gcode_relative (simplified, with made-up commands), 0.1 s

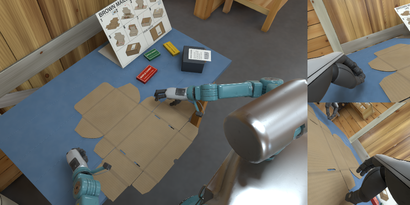R 520 -177 871, 46 5 -89, 76 49 42, 61, tips 15 8 125, 21 84 126, 4 85 125. L 604 236 864, 31 -44 -84, -95 -7 -31, 0, tips 14 -46 123, 22 -51 125, 5 -50 124. Base. Camera 151 387 1823, 35 -45 -82, -77 -64 3

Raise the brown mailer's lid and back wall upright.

T1 G91 G1 X-9.5 Y9.0 Z0.5 A-2.4 B-0.8 C3.4 S61.2
T2 G91 G1 X5.3 Y-2.3 Z-0.9 A-3.1 B0.8 C-0.5 S0.0
T2 M100 (thumb) -1.0 7.9 3.5
T2 M100 (index) 0.6 -5.4 2.8
T2 M100 (middle) -0.2 -2.8 1.3
